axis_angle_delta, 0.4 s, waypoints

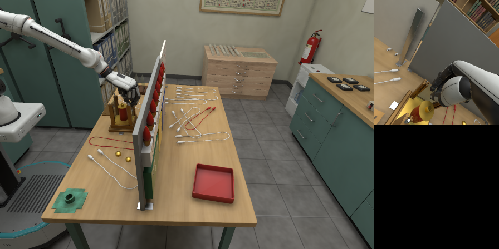R 740 64 152, 9 0 -100, 100 0 9, 0, tips 22 56 177, 34 77 177, 9 76 178, -15 61 79, -31 59 72. Base. Camera 993 -990 753, 5 82 -57, 100 -2 6

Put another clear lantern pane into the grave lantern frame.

position: 0.0 0.0 0.0; rotation: 0.91 -0.26 -0.31 0.2; gripper: 0.2; thumb: 0.0 -0.2 0.0; index: 0.0 0.2 0.0; middle: 0.0 0.2 0.0; ring: 0.1 0.0 0.0; little: -0.1 0.0 0.0
base: 0.0 0.0 0.0
